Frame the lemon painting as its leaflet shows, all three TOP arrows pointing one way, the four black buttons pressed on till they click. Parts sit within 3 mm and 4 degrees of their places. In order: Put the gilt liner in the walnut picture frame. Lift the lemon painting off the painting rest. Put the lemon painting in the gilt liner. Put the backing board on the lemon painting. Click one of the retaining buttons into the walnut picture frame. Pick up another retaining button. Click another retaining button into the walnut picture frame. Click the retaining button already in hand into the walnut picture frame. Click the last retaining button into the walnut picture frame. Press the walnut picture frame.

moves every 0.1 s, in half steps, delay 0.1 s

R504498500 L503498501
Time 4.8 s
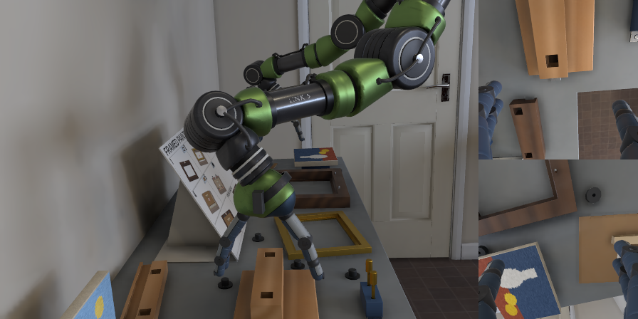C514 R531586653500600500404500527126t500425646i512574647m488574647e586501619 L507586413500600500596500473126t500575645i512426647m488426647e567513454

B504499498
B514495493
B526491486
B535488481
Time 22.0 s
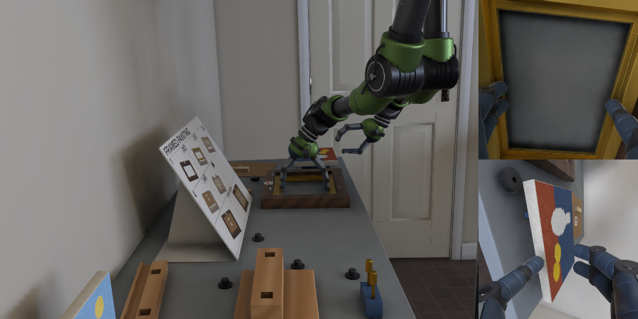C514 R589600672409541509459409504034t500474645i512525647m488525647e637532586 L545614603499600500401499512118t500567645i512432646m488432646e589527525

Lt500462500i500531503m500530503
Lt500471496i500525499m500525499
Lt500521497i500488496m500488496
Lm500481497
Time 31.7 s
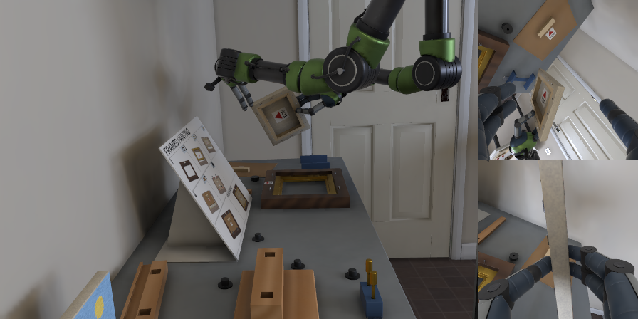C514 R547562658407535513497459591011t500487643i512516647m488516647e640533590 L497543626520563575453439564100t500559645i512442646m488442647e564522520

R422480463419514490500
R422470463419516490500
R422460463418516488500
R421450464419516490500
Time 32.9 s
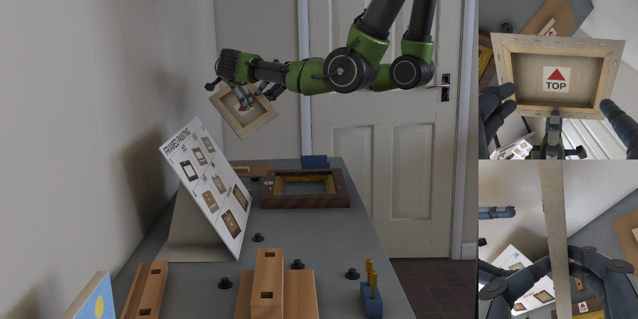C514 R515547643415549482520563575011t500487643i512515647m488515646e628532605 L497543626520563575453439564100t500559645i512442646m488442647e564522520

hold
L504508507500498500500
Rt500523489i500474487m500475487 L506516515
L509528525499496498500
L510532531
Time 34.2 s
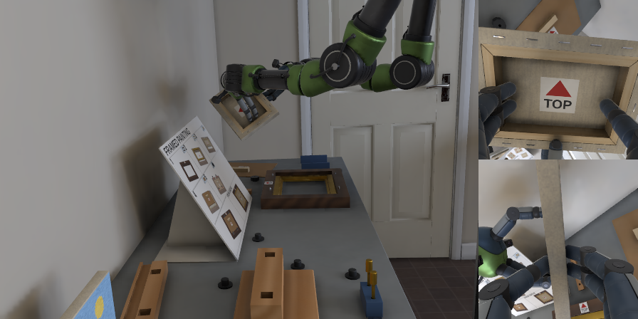C514 R515547643414548482520563575011t500486644i512515646m488514646e628532605 L500554637519564575450441563100t500559645i512442646m488442647e563519526

hold
Lt500504500i500496500m500496500
Lt500510500i500490500m500490500
L503498496t500509500
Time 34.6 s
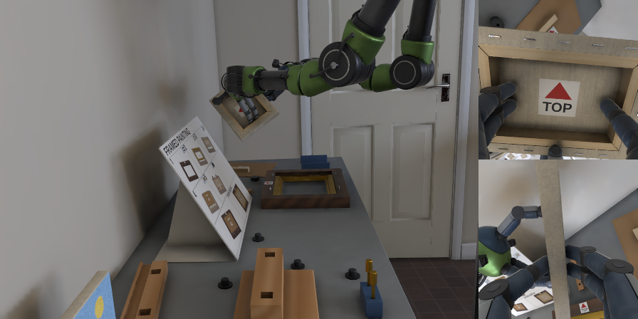C514 R515547643414548482520563575012t500486644i512514646m488514646e628532605 L501555638518564575450441563101t500560645i512442646m488441647e563519527

Li500494500
Li500497500
Rt500525487m500477489 Lt500504499
Li500496500m500496499
Lt500505498i500496499
Li500495499m500495499
Lt500506498m500495498
Lt500507498i500495498
Li500494498m500494497
Lt500508498
Lm500492498
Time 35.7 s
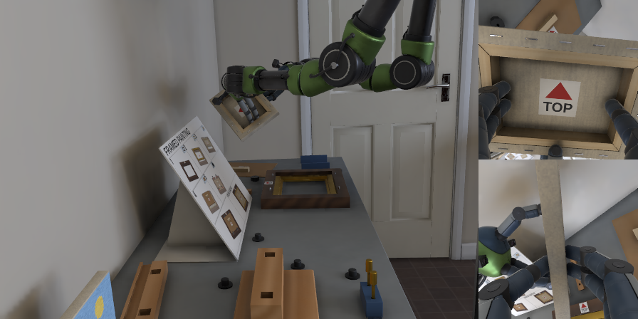C514 R515547643414548482520563575012t500486644i512514646m488514646e628532605 L501555638518564575450441563114t500566646i512435648m488435647e563519527

R501498497t500519491i500481491m500482492 Lt500508498i500493498m500492498
Rt500507498i500493498m500494498 Lt500509497i500492497m500491497
Rt500499500i500501500m500501500 Li500492497m500491497
Rt500498500i500502500m500502500 Lt500510497
Rt500497500i500503500m500503500 Lt500511496i500491497m500490497
Rt500496500i500504500m500504500
Rt500493500i500507499m500506500 Lt500512495i500490496m500490496
Rt500495501i500505500 Lt500513495m500489496
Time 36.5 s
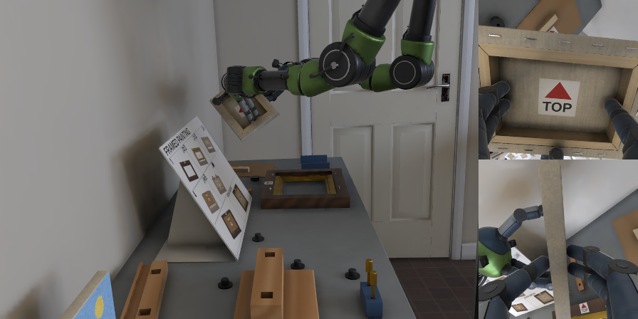C514 R515547643414548482520563575021t500481644i512519647m488519646e628532606 L501555638518564575450441563114t500565647i512434647m488434647e563519527

Rt500496501
Lt500514495i500490497
Lt500515494
Lt500516494
Rt500499500 Li500489496m500488496
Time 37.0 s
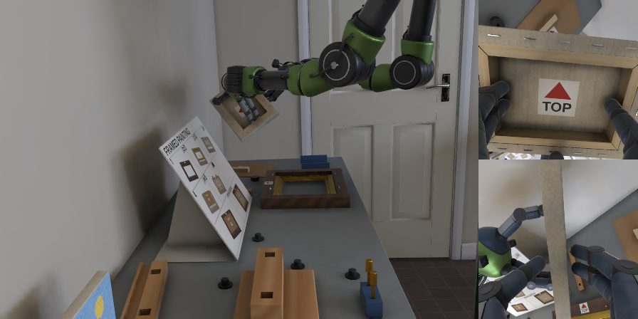C514 R515547643414548482520563575030t500476645i512523647m488523646e628532606 L501555638518564575450441563114t500565647i512434647m488434647e563519527

R503496498 Lt500517493
R508494498 Lt500518493
R519488501
R531484503 Lt500519493i500488496m500487496
R552480508501500497500 L504500495t500520492
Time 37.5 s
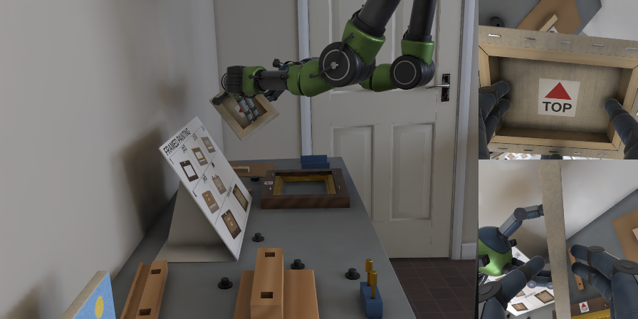C514 R516547643414548482520563575031t500475645i512523647m488523646e628532605 L501555638518564575450441563114t500565646i512434647m488434647e563519527

R569482510502500492500i500501500m500501500 L507504492497502502500
R588498511505500484500 L518516483490506506500t500520492i500487496m500486495
R601518513506498474500 L530528472483512511500t500520491i500486495m500485494
R611546514510498460500 L548542455471520518500t500521491
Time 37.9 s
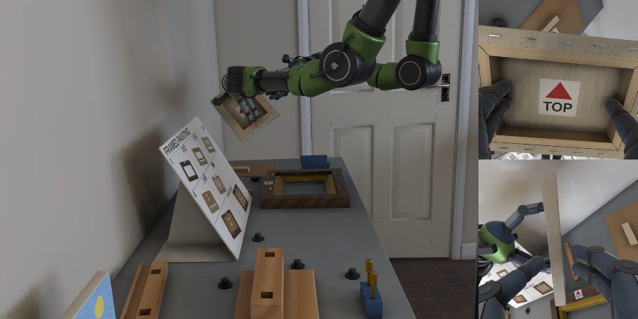C514 R526544645416552482522562576031t500475645i512524647m488524646e632533602 L501556637519566573451442565114t500566646i512435647m488435648e563519526

R610570521513496449500 L564548442461526524500i500485494
R597592531514496439500 L577546432453532531500t500522491m500484494
R574606543516494434500 L586540425448534534500i500484494
R539612558518494429500 L589538421446536535500t500522490m500483493
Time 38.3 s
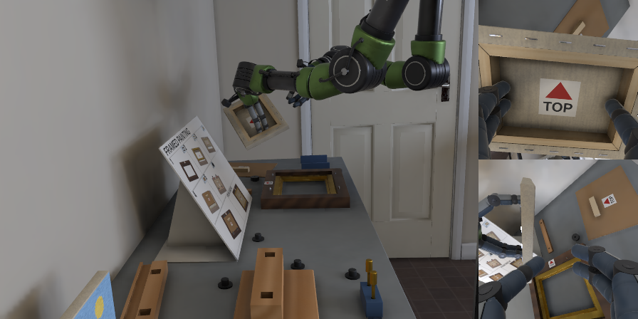C514 R544555649433572485535549580032t500475645i512524647m488524646e635533599 L511564628518581556468451581114t500566646i512435647m488435648e569523523

R505612571518494429500 L585540423447534532500t500523490i500483494m500482493
R465606581517494431500 L578558430452532529500i500483494
R438598587516496438500 L567580440457528526500i500482493m500481492
R424584581516496446500 L557604450466524521500t500524489
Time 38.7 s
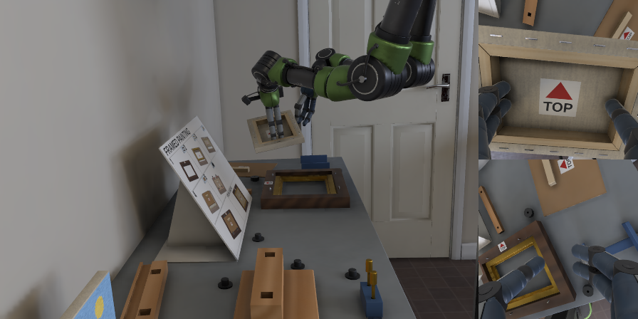C514 R548576660468594491547524585032t500475645i512524647m488524646e626531611 L525572615508596525494475597114t500567646i512435648m488435648e578527518

R426568568514496456500 L547618460472518516500i500481492m500480492
R440548549510498469500 L537618468479514512500
R458530532507498480500 L531606474483510510500t500525489i500480492m500479492
R479514516 L522580478489508509500i500480492m500479491
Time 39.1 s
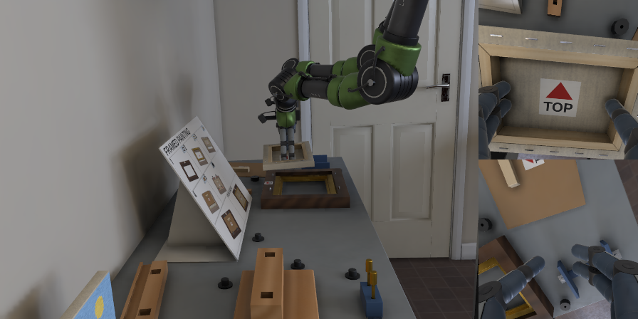C514 R536589674496600498549504587032t500475645i512524647m488524646e607523628 L533592608499600507508494599114t500567646i512435647m488435648e583529516

R492504507503500496500 L516554484492506507500t500526488i500479491
R500500500502500499500 L509528491m500478490
Li500478491
Lt500527487m500477490
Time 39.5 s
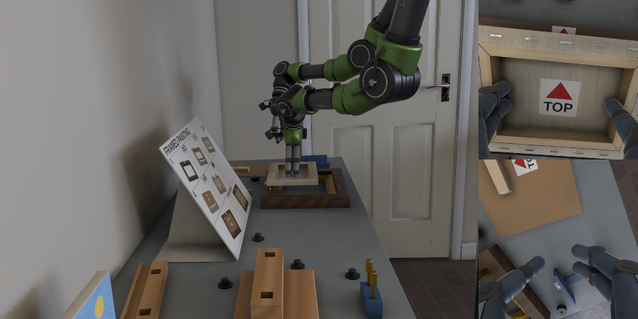C514 R534591676501600499549500587032t500475645i512524647m488524646e602520631 L536603605495600501512500599114t500567646i512435647m488435647e584529516

Li500477491m500476490
Li500477490
Lt500528486m500475490
R503496496 L505496497i500476490
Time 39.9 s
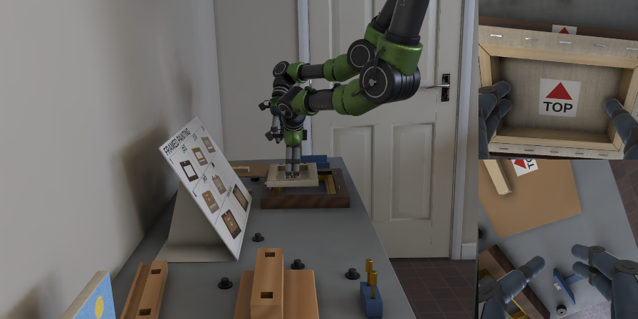C514 R534591676501600499549500587032t500475645i512524647m488524646e602520631 L536604605495600501512500599114t500566646i512435647m488435647e584529516

L517498493499500503500
L529500491497500504500t500530485i500476490m500475489
L537508489497500506500
L537514489495500507500t500531485
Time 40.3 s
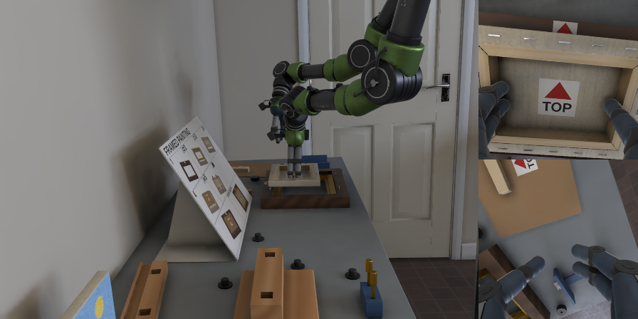C514 R534591676501600499549500587032t500475645i512524647m488524646e602520631 L538604604494600500512501599114t500565646i512434647m488434647e585529515

L527522492497500506500t500532484i500476489m500475489
L519524494497500506500
L510522497m500475488
L506516499t500533484
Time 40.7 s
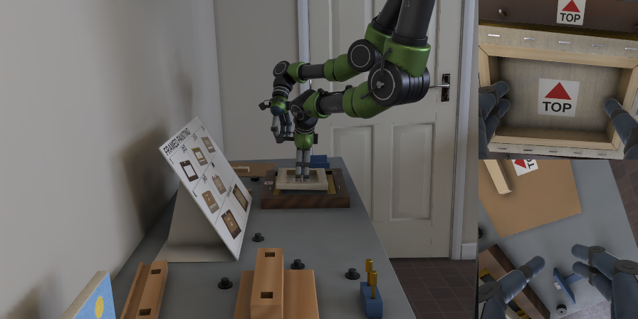C514 R534591676501600499549500587032t500475645i512524647m488524646e602520631 L543607603490600498512504599114t500565646i512434647m488434647e588530513

L504510500m500474488
L507506501t500533483i500475489
L508502502
L511500503i500474488
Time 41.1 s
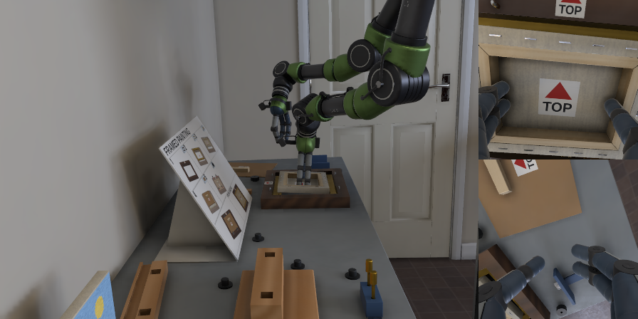C514 R534591676501600499549500587032t500475645i512524647m488524646e602520631 L544610603489599497512504599114t500566647i512434647m488434647e588530514

L508500502502500499500
L507500501503500496500m500473487
L503504498503500494500t500534483i500474488
L500508496505500493500
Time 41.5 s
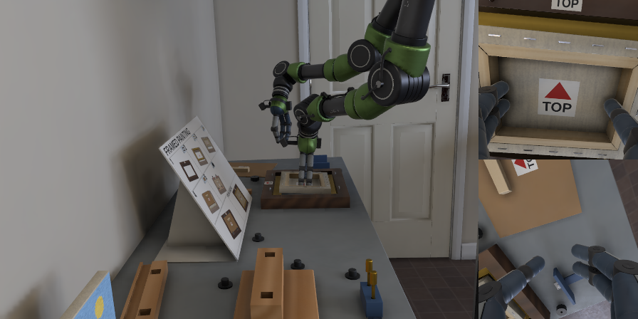C514 R534591676501600499549500587032t500475645i512524647m488524646e602520631 L545610604490599498512503599114t500565646i512434647m488434647e588530514

L498510497505500493500
L497512495503500494500m500472487
L497510495i500473488
Li500473487
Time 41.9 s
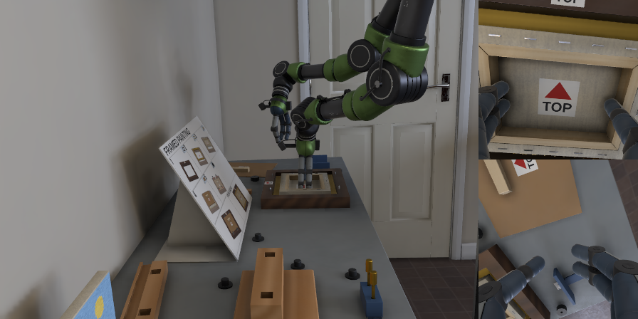C514 R534591676501600499549500587032t500475645i512524647m488524646e602520631 L545612604494600500512501599114t500565647i512434647m488434647e587530515

L501502497
L501502497m500471486
Li500472487
hold
